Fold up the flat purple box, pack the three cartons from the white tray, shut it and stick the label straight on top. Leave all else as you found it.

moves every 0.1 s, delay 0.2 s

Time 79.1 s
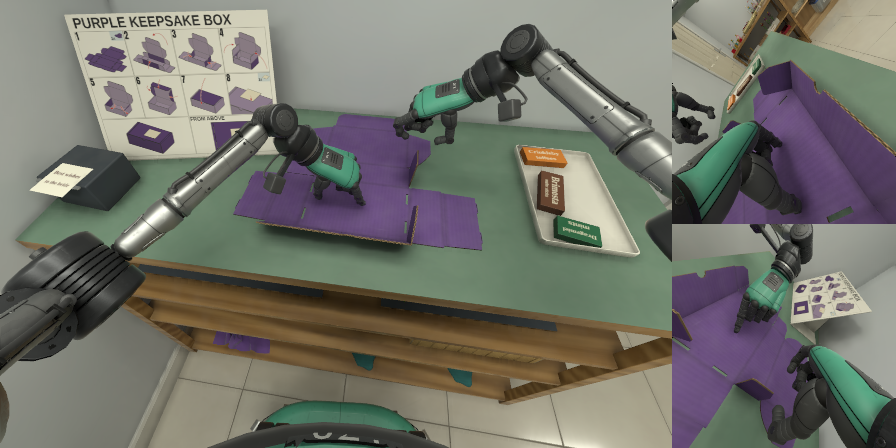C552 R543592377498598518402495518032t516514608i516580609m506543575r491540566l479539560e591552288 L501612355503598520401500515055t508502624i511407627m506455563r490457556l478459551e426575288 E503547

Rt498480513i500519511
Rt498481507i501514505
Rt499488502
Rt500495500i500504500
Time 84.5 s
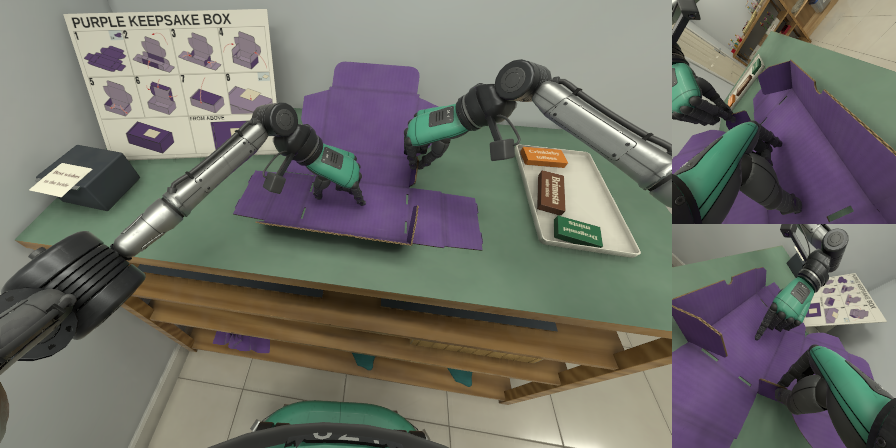C552 R540596363506597525402502520000t514541624i516553626m506544564r490541557l479540552e603555278 L501612355502598520401499515055t509501625i512406626m506455563r490457556l478459551e426575288 E503547

R488511479507509499500r499501499l500501499
R488510485505512501500
R487508492502515502500
R487507497499516503500 L496523501
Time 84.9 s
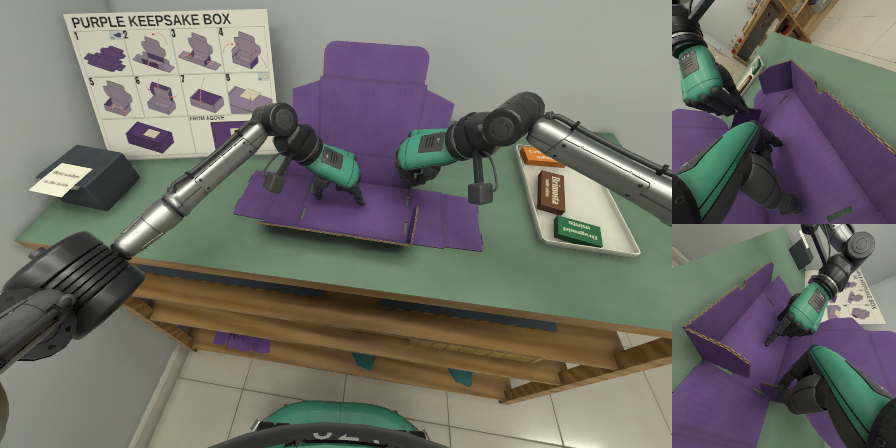C552 R537600354514593534405503532000t514542624i516553626m506545562r490542556l478541551e609556270 L501612355503598520401500515055t509501625i512406627m506455563r490457556l478459551e426575288 E503547

R488505501496516504500
R489504504495516505500
R490504505494515506500
R492505505492513508500
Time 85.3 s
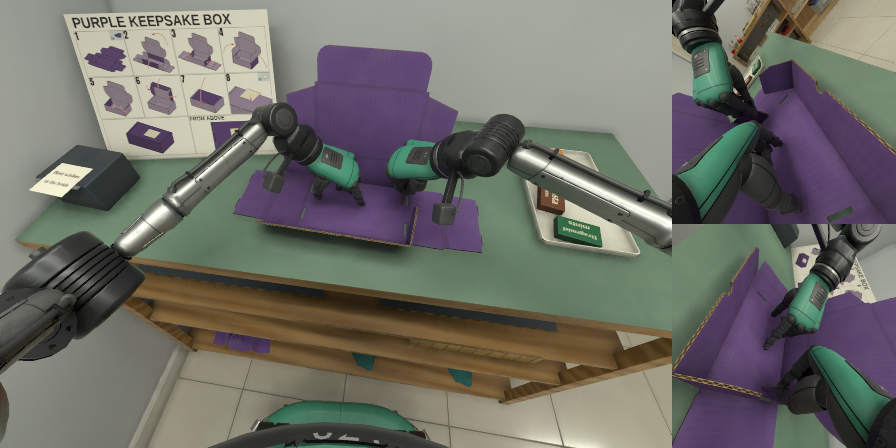C552 R534603353519593531415500553000t513542624i516553626m506545562r490542556l478542550e608560270 L501612355503598520401500515055t509501625i513406627m506455563r490457556l478459551e426575288 E503547

R494507505491511510500t508529486r500501500
R496510504490507511500
R498512503490504512500
R499510503493502509500
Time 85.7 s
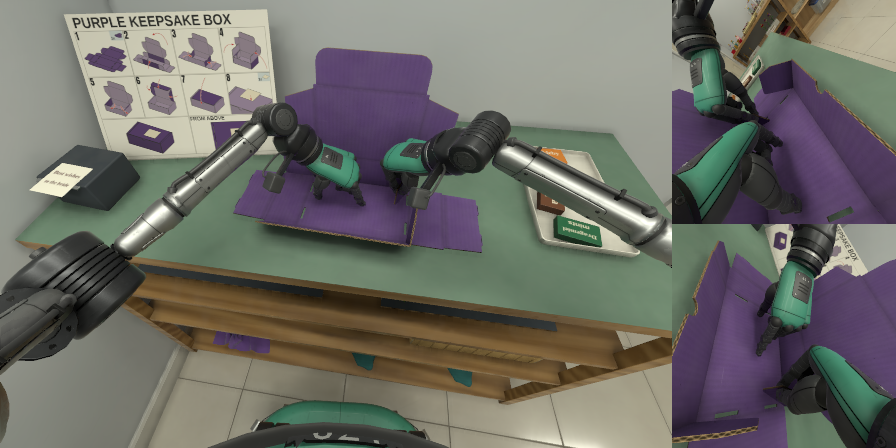C552 R531604354514597519428497569000t513542624i516553626m506545562r490543556l478542550e604563272 L501612355503598520401500515055t509501625i513406627m506455563r490457556l478459551e426575288 E503547

hold
hold
R499511503
R499514503
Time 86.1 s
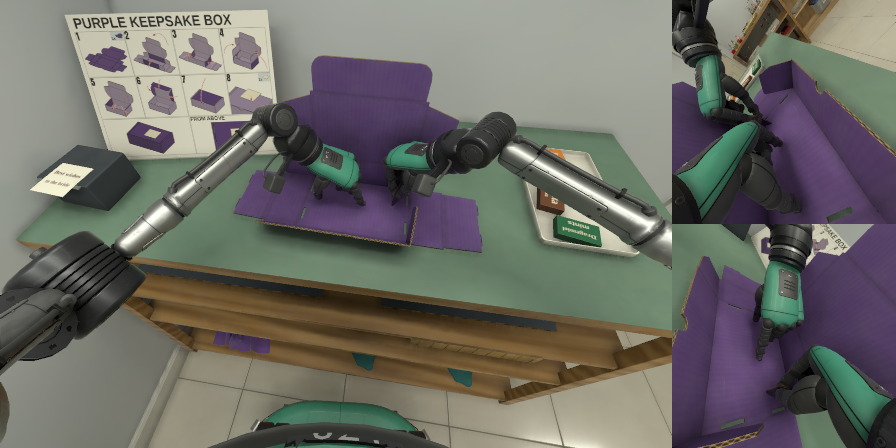C552 R530605354503599511431494572000t513542624i516553626m506545562r490543556l478542550e604563272 L501612355503598520401500515055t508501625i513406627m506455563r490457556l478459551e426575288 E503547

hold
Rt505529486
hold
hold
